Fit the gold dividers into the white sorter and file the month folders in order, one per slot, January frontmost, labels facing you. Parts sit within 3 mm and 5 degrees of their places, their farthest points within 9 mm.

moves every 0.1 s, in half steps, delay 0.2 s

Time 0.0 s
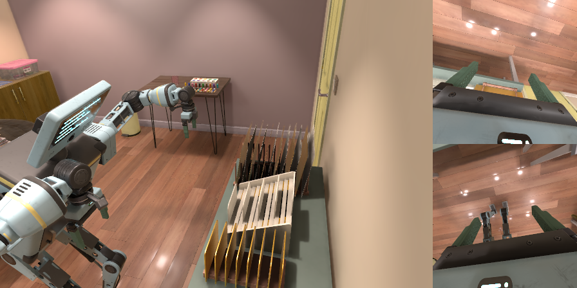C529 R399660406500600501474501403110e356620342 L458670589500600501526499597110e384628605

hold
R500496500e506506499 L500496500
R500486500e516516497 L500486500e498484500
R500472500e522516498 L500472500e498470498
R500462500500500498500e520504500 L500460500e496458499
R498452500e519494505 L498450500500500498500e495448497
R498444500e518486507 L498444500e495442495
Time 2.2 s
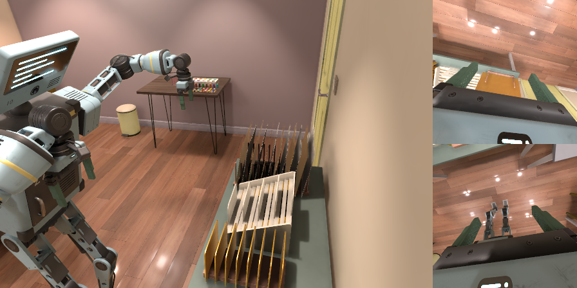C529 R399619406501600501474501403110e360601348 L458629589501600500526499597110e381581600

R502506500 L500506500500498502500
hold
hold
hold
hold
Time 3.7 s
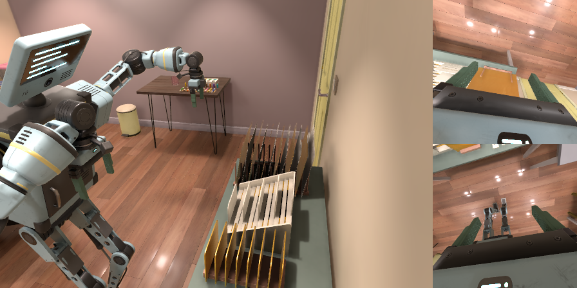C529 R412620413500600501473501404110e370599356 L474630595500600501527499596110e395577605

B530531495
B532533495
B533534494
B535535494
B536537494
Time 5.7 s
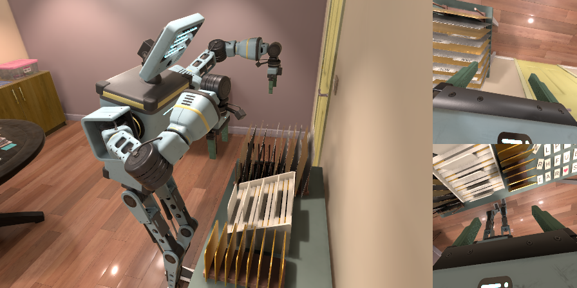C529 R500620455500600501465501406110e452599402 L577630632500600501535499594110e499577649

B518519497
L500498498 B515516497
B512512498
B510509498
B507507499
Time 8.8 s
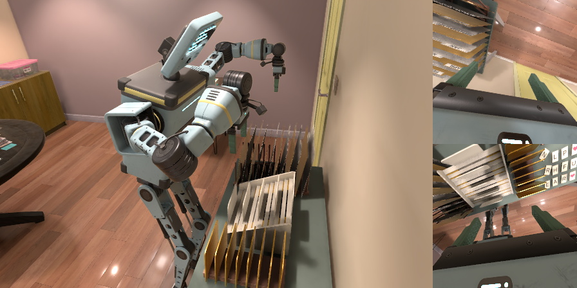C529 R515620462500600501464501407110e468599410 L580634643496600491516509598110e507584667

L469520477491492506500e487536517
L470520471489494506500e489542516
L471520465489496508500e496538511
L470520459491496508500e499540508
L473520454491498508500e501542506
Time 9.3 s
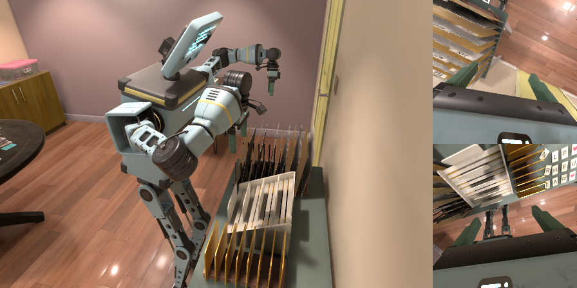C529 R515620462500600501464501407110e468599410 L572639638492598482507519598110e503593672

L474514448491500506500e508542501
L473514442493502507500e510542500
L475506438493504505500e518536497
L477502437495506505500
L476506435497508505500
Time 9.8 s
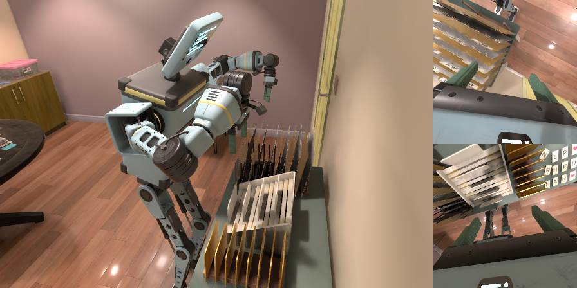C529 R515620462500600501464501407110e468600410 L564644625486595474504527596110e504604673

L476498435498508502500e526526487
L474492436500508500500e528516485
L470488432500510500500e533514480
L471484438502512498500e531510480
L474486444504512497500e536506475
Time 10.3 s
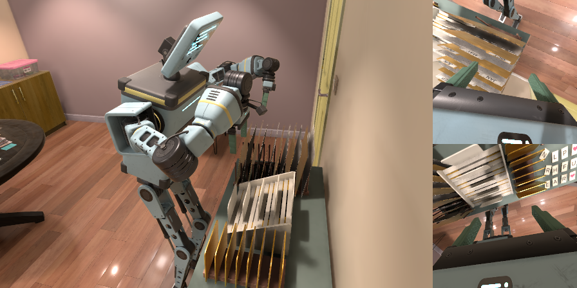C529 R515620462500600501464501407110e468600410 L558645608481594472509530595110e511613670

L474488448506510497500e536506475
L473484454507510495500e532496476
L474482458507510493500e530492476
L475484462509510492500e530490476
L474488466509510492500e530488474
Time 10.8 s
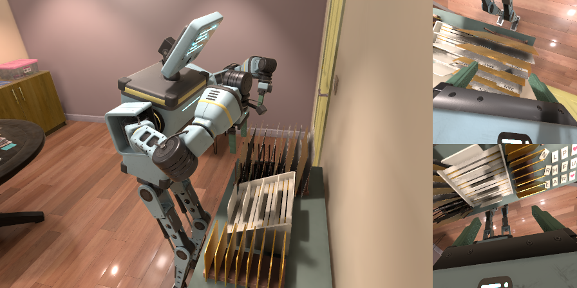C529 R515620462500600501464501407110e468599410 L550641592481596479520525595110e520614663

L477486472508508490500e524484477
L480488477509506492500e522482478
L480486481508506490500e520480478
L481488483508506490500e519480480
L483490487508506490500e517480481
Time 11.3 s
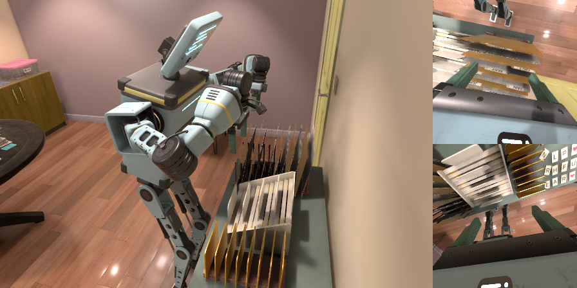C529 R515620462500600501464501407110e468599410 L544637583487599488529515594110e528610657

L486492490509504492500e513480483
L488492492507504493500e510480486
L491492494507504493500e510482486
L493496495505502493500e508486486
L493496495505502495500
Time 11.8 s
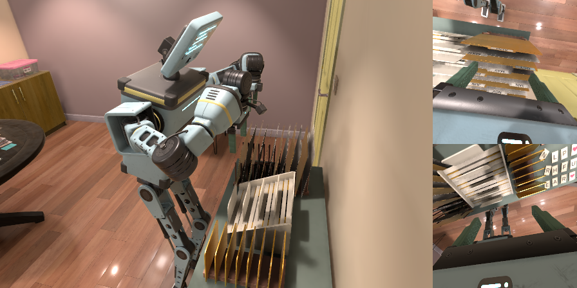C529 R515620462500600501464501407110e468599410 L540634579495600497535505594110e532605652

L493496497504500497500
L498496498502500498500
L500498500
hold
hold
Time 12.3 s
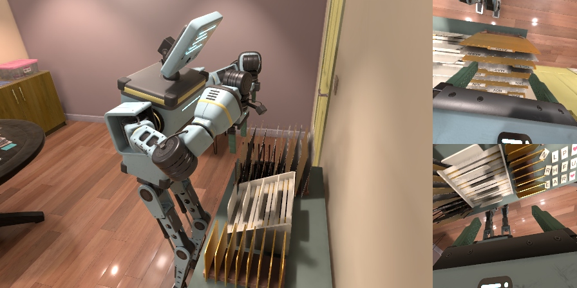C529 R515620462500600501464501407110e468599410 L538633578500600501536499593110e534603650

R495510495500506500460e486494492 L506504501500506500460
R490522490500514500460e473488485 L513508504500514500460
R485536482500524500460e460486479 L521514506500524502460e493504507
R482546477500532500460e449484477 L528516507500532502460
R479552473500536500460e449490479 L534518508498536500460
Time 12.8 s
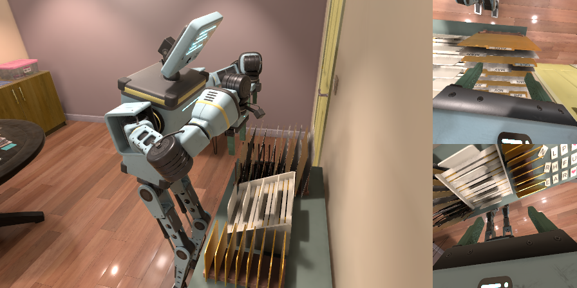C529 R513623461500600501457501410088e465598409 L540634579500600501543499590084e534603650

R477556472500536502460 L534522508498536502460
R477556472500536502463 L534520508500536502469
R477556474500536502500 L534518508500536500500
R477556474498536500500 L534520508500536500500
R477554474498536500500 L534520508500536500500
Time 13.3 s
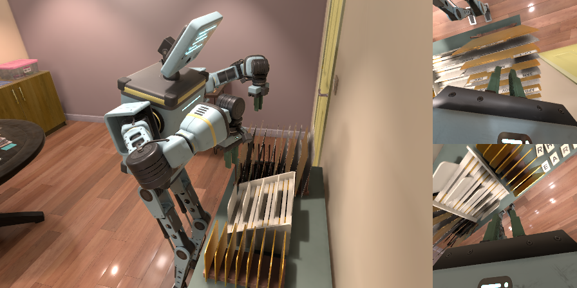C529 R507638453499600501429500429016e452599403 L549639581498600500570501571017e532606652

R477554474500536500500 L534520508500538500500
R477554472500538502500 L534520508500538502500
R477556472500538502500 L534520508498536502500
R479556473498536500500 L534520508498536500500
R477554474498536500500e462514493 L534520510500536500500
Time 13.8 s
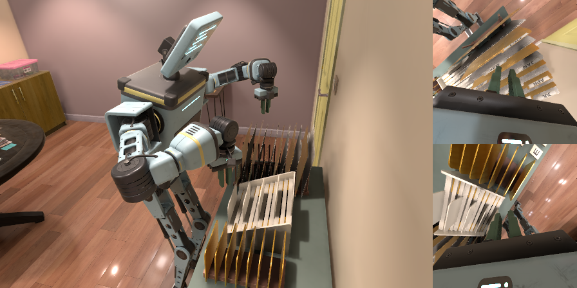C529 R501653446498600501409498458015e442606399 L558645584497600500590503543017e532609652

R477554474500536500500 L534518510500538500500
R479554473500536500500 L534520508500538500500
R477554474500536502500 L534518508500536500500
R477556472498536502500 L534520508500536502500e503500495
R477558474498536500500 L534522508500536502500
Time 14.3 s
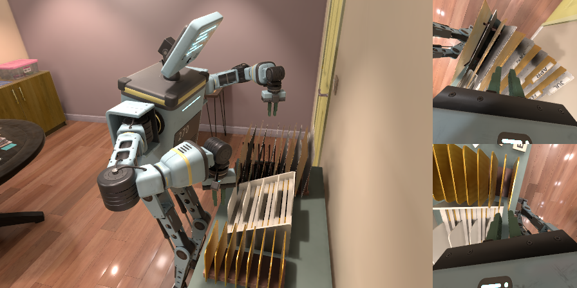C529 R495668438497600501400497492015e431611397 L567651587496600501600504509017e533612652

R477562476500534500500 L534528508498536500500
R479566475500532500500 L530536509498532500500
R487558482500524500500 L521536506500524500500
R492542491500512500500 L513532504500514500500
R495522497 L506520501500506500500
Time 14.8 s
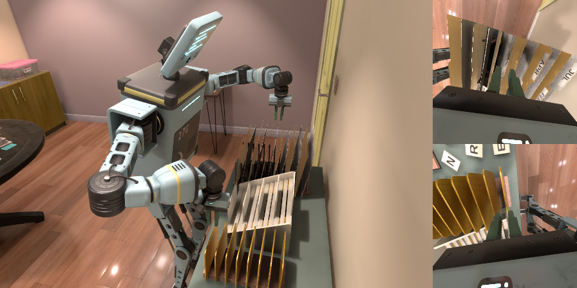C529 R488685431496600501403496523015e423616397 L576658589495600501597505477017e534613650

hold
R500500500
hold
R500502500
R498512498
R495526495
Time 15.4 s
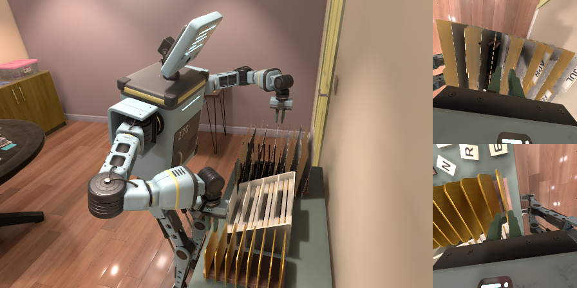C529 R488689431496600501404496526015e422617397 L577662590495600501596505473017e534615649

R495540495
R495546497
R498538500
R500522500
R500510500
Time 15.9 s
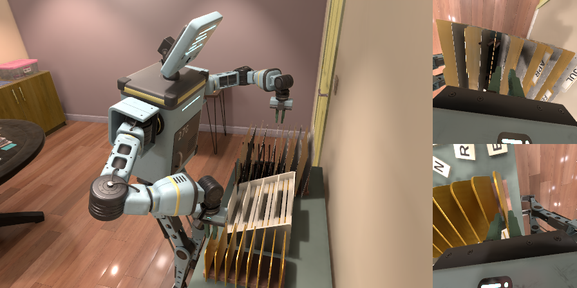C529 R486698430496600501404496526015e422619397 L577662590495600501596505473017e534615650

hold
hold
R500498500502502500485
hold
R500500500500500500500
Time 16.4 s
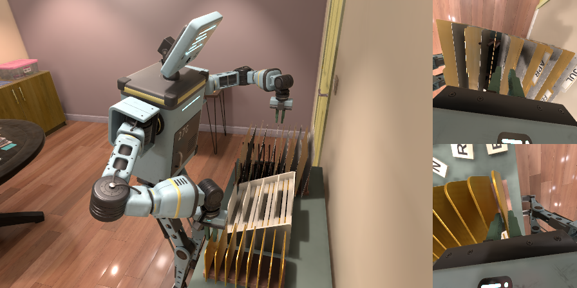C529 R487700430496600501404496526014e422620397 L577662590495600501596505473017e534615650

hold
R500498500
R500480500
R502454502
R501430506500500498500
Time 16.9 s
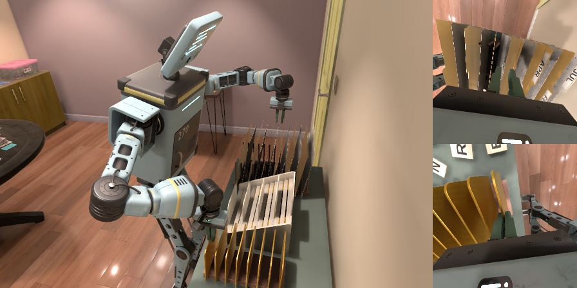C529 R486700430496600502404496527004e422620397 L577662590495600501596505473017e534615650

R501414516499500496500
R506406535497500496500
R514410554497500496500
R522418565
R529424572e571478501
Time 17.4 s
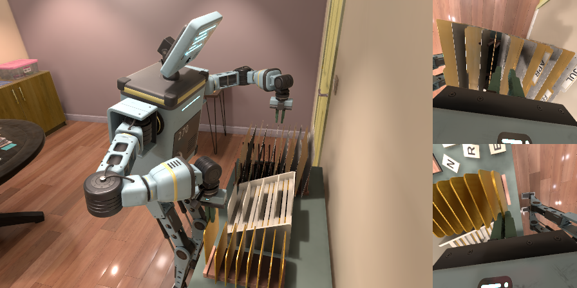C529 R488678436499600501404499527004e420616397 L577662590495600501596505473017e534615650

R533434579e591476508
R536442585e598478515
R539450591e606480524
R543460590500500498500e606478534
R544482588e603488540
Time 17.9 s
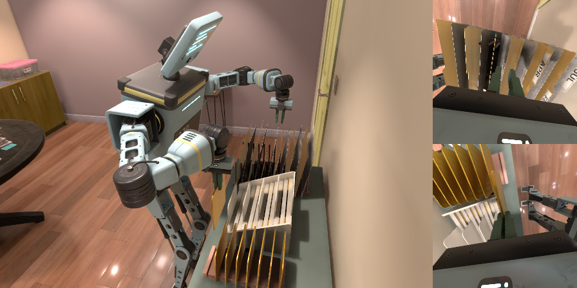C529 R496660457499600500404499527004e442610398 L577662590495600501596505473017e534615649

R545502583e598498545
R544536575e583516546
R540564566e569532545
R533580561
R524592555
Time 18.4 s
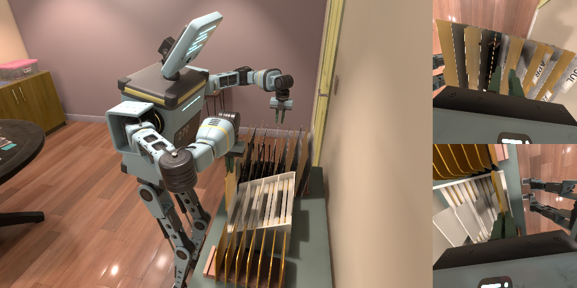C529 R508661480500600500404500527004e469609410 L577662590495600501596505473017e534615649

R515594548
R507592541
R503574526
R500552512
R499526504
